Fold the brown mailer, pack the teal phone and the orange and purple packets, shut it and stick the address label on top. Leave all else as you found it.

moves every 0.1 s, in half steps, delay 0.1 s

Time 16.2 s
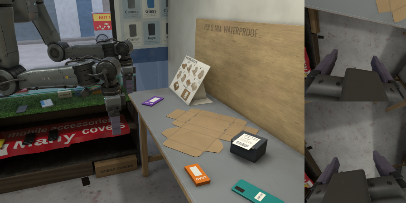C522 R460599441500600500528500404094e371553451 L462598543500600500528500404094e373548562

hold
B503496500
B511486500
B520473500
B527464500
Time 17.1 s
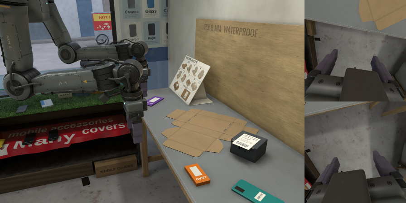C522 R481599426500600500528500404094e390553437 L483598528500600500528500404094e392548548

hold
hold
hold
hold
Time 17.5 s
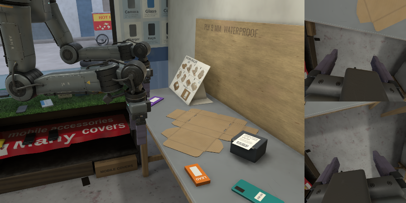C522 R482599425500600500528500404094e393553435 L484598528500600500528500404094e396548546

hold
hold
L502498499500502500500
L510494497502506496500
L525488490504514492500
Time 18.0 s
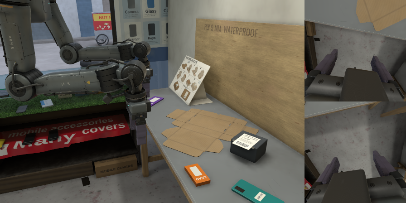C522 R483599425500600500528500404094e393553435 L484598527500600500528500404094e396548546

L539480485506522485500
L553472476509530480500
L560464470513540477500
L570456463515550473500
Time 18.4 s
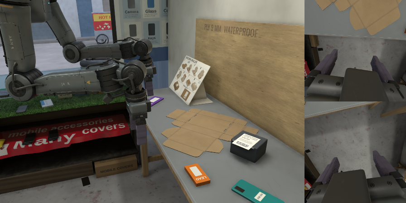C522 R483599425500600500528500404094e393553435 L492594524511599504512503401094e400546548

L576452455518556471500
L576450448522562470500
L572448440525570467500
L566452438531576468500
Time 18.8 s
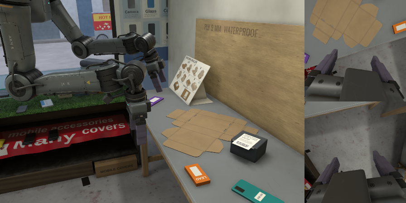C522 R483599425500600500528500404094e393553435 L509583514535593508473519406094e411541552

L558458438538580470500
L549468443542584472500
L539482456545586477500
L530496474550586483500e554438536
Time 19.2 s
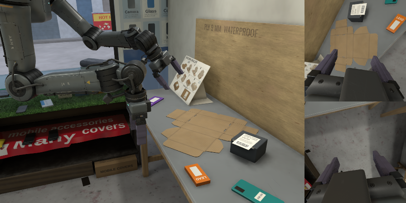C522 R483599425500600500528500404094e393553435 L522574501559581504433551446094e424531560

L524506489554582488500e554430536
L521506501547574491500e553422535
L517500505532564498500e549418530
L512494516523556507500e545412525
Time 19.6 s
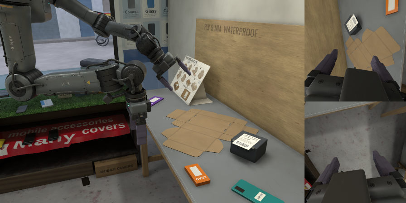C522 R483599425500600500528500404094e393553435 L527575497567574494427567515094e436516567

L505494532521548514500e541410519
L500494558523538520500e534408517
L498490581525530521500e528408516
L496484598524522524500e521408517
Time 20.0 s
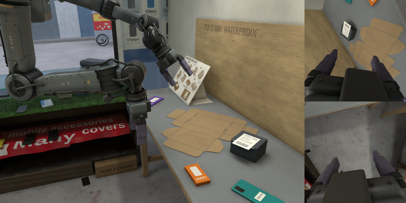C522 R483599425500600500528500404094e393553435 L529574505556582485434555552094e444496572

L491476611524514527500e516410513
L489464618524506527500e510414510
L489456621523500525500e508422507
L488450617520494525500e504426502
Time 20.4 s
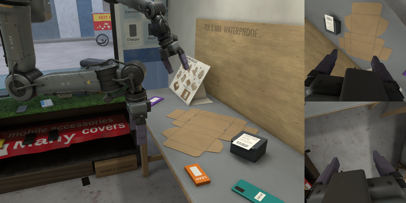C522 R483599425500600500528500404094e393553435 L527568529538592496434531568094e448476576

L486444608517490522500e498432504
L487442597514488517500e495436504
L483448585512488516500e494448502
L485450568510488513500e496458498
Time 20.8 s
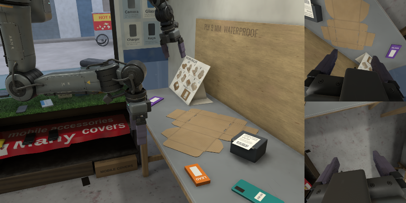C522 R483599425500600500528500404094e393553435 L525557553523597510426511566094e448461577

L487458554507490509500e496468501
L488468540506492508500e496474498
L494478525504494505500
L497490512
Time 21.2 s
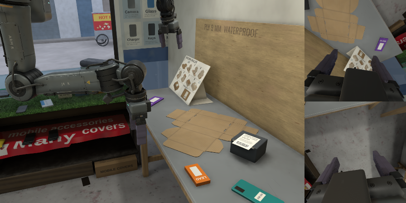C522 R483599425500600500528500404094e393553435 L522547566515597517420501561094e446453578

hold
hold
hold
R501500502
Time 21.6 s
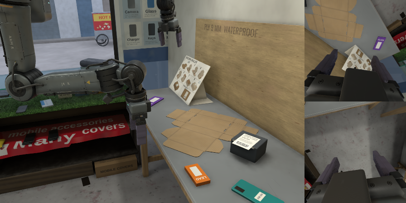C522 R483599425500600500528500404094e393553435 L521546567514597518420500560094e446452578

R508500507500498497500
R522498515501494494500
R537494527501490492500
R553490542500488487500
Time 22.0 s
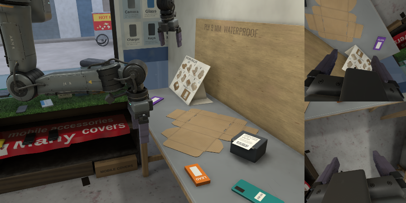C522 R486599428503600500531499405094e394553435 L521546567514597518420500560094e446452578

R567488556499484483500
R580480572501478479500
R591474586503474475500
R599466603503472472500
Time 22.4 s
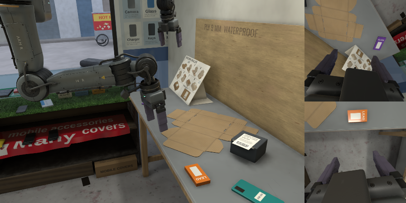C522 R502595441516599502544494410094e402553435 L521546567514597518420500560094e446452578

R601456619504468466500
R601446634504462463500e566492512
R595438649506460462500e574488510
R585428662509456463500e577482510
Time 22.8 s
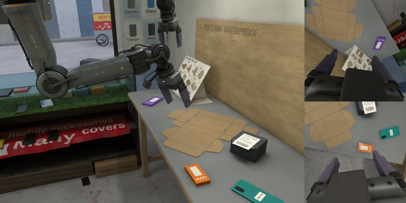C522 R524585468539592511563483424094e416552437 L521546567514597518420500560094e446452578

R571424673509452463500e581476512
R553424677509448463500e583470511
R532428676508446465500e584464510
R510436671508444471500e586456509
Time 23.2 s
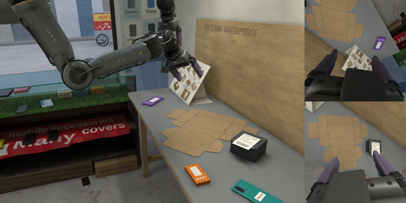C522 R538569506554577533579466450094e434547439 L521546567514597518420500560094e446452578

R490448658506442475500e585450507
R474464641502440480500e582444507
R458484618499440488500e581438505
R449500594495442494500e577432508
